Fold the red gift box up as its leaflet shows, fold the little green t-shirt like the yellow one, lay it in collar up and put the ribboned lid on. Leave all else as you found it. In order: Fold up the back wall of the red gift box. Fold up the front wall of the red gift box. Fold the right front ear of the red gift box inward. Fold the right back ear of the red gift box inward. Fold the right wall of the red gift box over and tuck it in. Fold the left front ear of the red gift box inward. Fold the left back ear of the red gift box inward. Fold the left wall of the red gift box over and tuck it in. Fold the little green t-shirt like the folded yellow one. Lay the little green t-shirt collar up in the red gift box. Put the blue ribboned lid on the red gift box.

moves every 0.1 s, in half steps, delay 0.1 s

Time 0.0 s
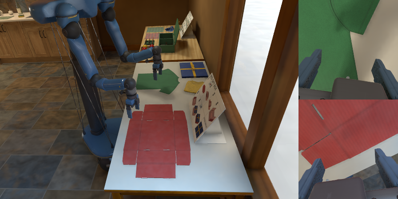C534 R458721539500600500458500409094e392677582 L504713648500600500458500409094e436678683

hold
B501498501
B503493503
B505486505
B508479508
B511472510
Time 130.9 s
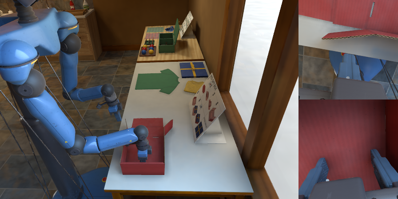C534 R476741449501600500494500400079e398680431 L435715515517599500494501400000e356676548

hold
L505502497
hold
L504512501
L509530511
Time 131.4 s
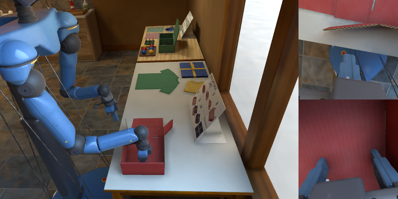C534 R476741449500600500494500400079e398680431 L432715515518598499494500400000e352675550

L513544516502498501500
L516546516
L517542514
L517540511
L516538508
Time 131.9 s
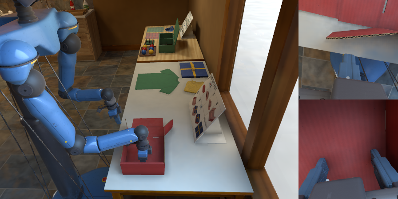C534 R476741449500600500494500400079e399680431 L435726519517599500495501400000e351675546

L518538507
L517536504
L519528503
L523518506
L529510509
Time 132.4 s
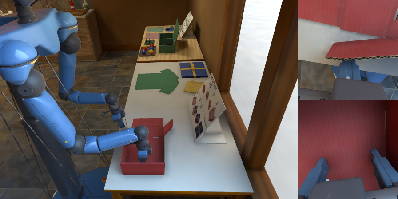C534 R476741449500600500494500400079e398680431 L439735521517599500495500400000e353676543

L533506507
L537502505
L537500502
L538500498
L536500494500500503500
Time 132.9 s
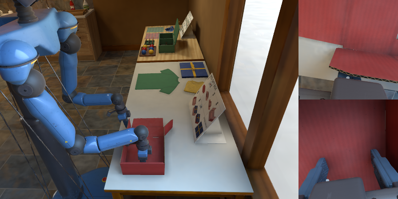C534 R476741449500600500494500400079e399680431 L448737523517599500495500400000e360679539

L535500493
L536498491500500503500
L537498487500500506500
L538496482501500508500
L538494477501500508500
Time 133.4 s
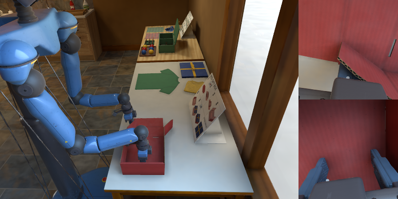C534 R476741449500600500494500400079e399680431 L457737521514599500495500400000e371681536

L534494471501500508500
L533494467501500508500
L530494465501500508500
L525494461501500508500
L519496459501500508500
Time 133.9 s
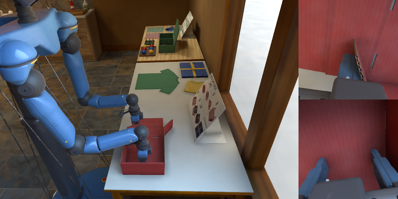C534 R476741449500600500494500400079e398680431 L466735514506600500495501400000e386682534

L513496456499500507500
L509498458500500506500
L506500458
L502500460500500503500
L498500462
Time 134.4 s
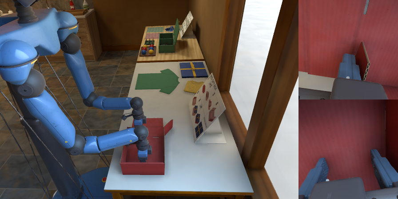C534 R476741449500600500494500400079e398680431 L469734503501600501495501400000e394682530

L494500464
L491500464
L489502467
L484502469
L482502472
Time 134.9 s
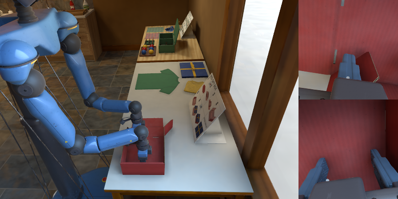C534 R476741449500600500494500400079e399680431 L467734493500600501494501400000e396682528

L478500474
L483500480
L493502489
hold
hold
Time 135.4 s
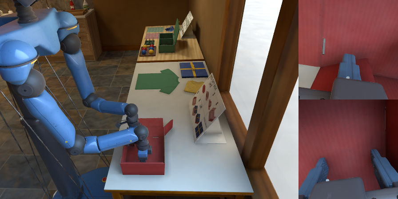C534 R476741449500600500494500400079e399680431 L462734488500600501495501400000e394682528

hold
hold
hold
L505502497
hold
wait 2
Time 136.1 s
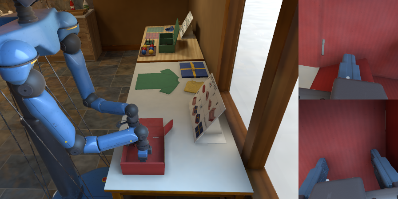C534 R476741449500600500494500400079e399680431 L462734488500600501495501400000e394682528

L514500509
L525500521
L527498527
L522498529
L520496530
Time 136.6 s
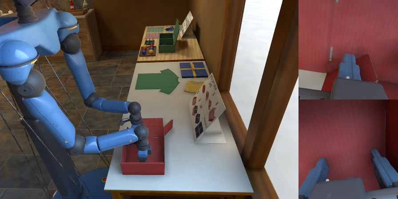C534 R476741449500600500494500400079e398680431 L466734493500600500495500400000e396682528

L516494531
L511492533
L509490536
L502486544
L496480549
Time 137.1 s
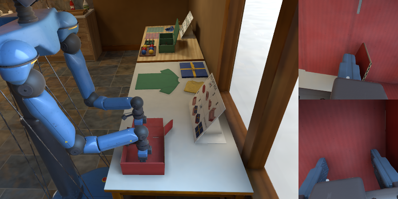C534 R476741449500600500494500400080e398680431 L469731503500600500494500400000e396682530

L493476549
L496472546
L509472536
L527472527
L550472521
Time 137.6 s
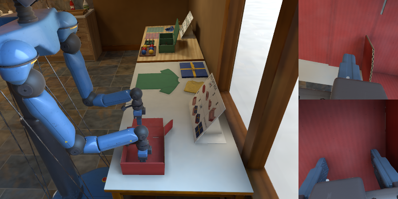C534 R476741449500600500494500400080e399680431 L469724515500600500494500400000e393682532

L570472517
L586470509
L591470503
L560482500
L523494498
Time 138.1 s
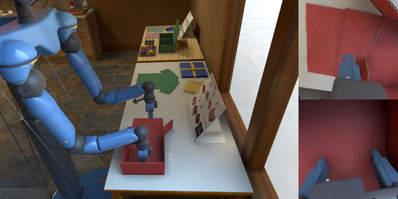C534 R476741449500600500494500400080e398680431 L489716519500600500494500400000e411678530

hold
hold
hold
hold
L546502489498500499500
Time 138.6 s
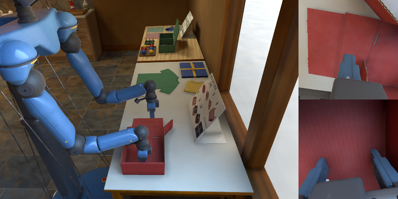C534 R476741449500600500494500400080e399680431 L490716519500600501494501400000e414678529

L586502481500500497500
L597500477500500497500
L592502478500500497500
L584502481500500497500
L575502482500500497500
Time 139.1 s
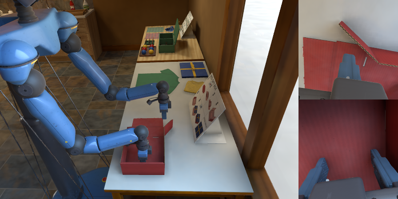C534 R476741449500600500494500400080e398680431 L511716514502600500495500400000e430670527

L564502486
L552502488
L536502491
L524504494
L514514496
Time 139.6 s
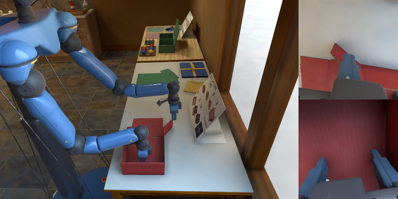C534 R476741449500600500494500400080e398680431 L524716512503600500495500400000e444660524

L507526498
L500544500
L499556502
L499562502500500503500
L499558502
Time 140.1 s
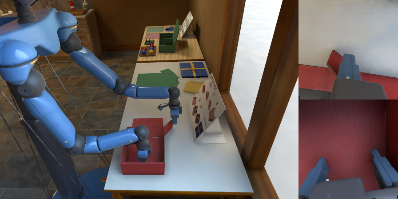C534 R476741449500600500494500400080e398680431 L525727512502600500495500400000e445659524

L499546502500500503500
L496534505500500503500
L486520514500500506500
L474512522501500508500
L463506526501500511500
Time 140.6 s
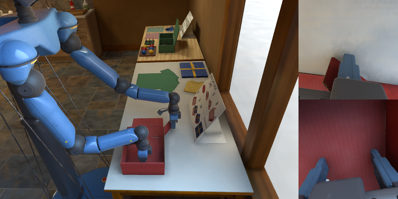C534 R476741449500600500494500400080e398680431 L522736515498600500495500400000e447657525

L455504525501500514500
L456502518501500514500
L460502511501500514500
L462502505501500514500
L462502502
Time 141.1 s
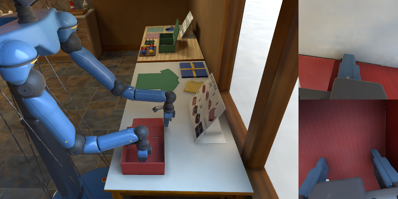C534 R476741449500600500494500400080e399680431 L510737520486599501495500400000e441663528

L461500496
L460498492500500497500
L462496486500500494500
L461496481499500492500
L464496475501500490500
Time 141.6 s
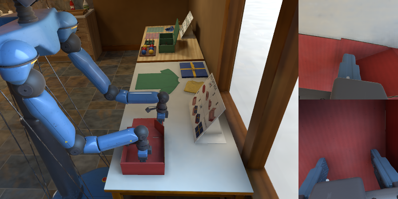C534 R476741449500600500494500400080e399680431 L499736518488599500495500400000e429671528

L465496470499500492500
L470496464499500492500
L475496458501500493500
L482496456500500494500
L488498456500500494500
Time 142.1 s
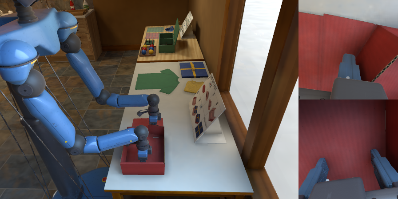C534 R476741449500600500494500400080e399680431 L490734509496600500495500400000e415677527

L492498457500500494500
L495500456
L499502457
L505500460500500500500
L508500462
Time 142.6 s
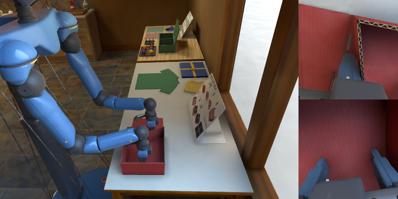C534 R476741449500600500494500400080e399680431 L488734498500600500495500400000e413678524

L511500465
L515502466
L517502467
L523500470
L523500472
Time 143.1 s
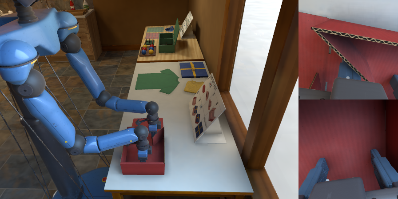C534 R476741449500600500494500400080e398680431 L491734489500600500495500400000e417675520

L515500482
hold
hold
L503502500
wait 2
L493500512
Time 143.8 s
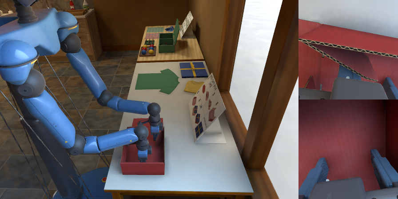C534 R476741449500600500494500400080e399680431 L493734486500600500495500400000e421674518

L482500524
L480500530
L484500531
L490498531
L494494532
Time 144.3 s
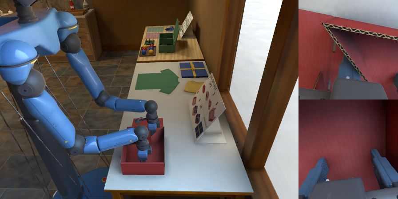C534 R476741449500600500494500400080e399680431 L489733493500600500495500400000e415676522

L496492536
L500492537
L506490539
L512488544
L517486548
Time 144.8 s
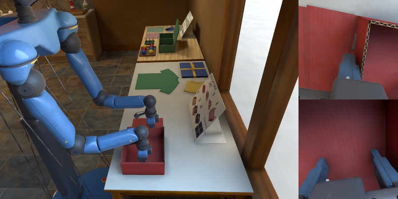C534 R476741449500600500494500400080e399680431 L488731503500600500495500400000e412678526

L517488551500500500511
L506490555
L491492558500500500530
L481496557
L476498553499500502540
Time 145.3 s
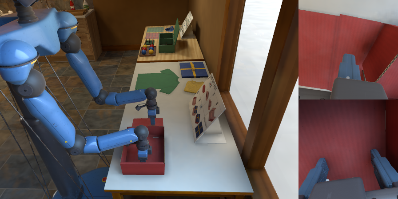C534 R476741449500600500494500400080e398680431 L489727518500600499495499400003e411678530

L480502546499500502528
L485506540499500502529
L488510537
L489516532500500500518
L490520528498500499500
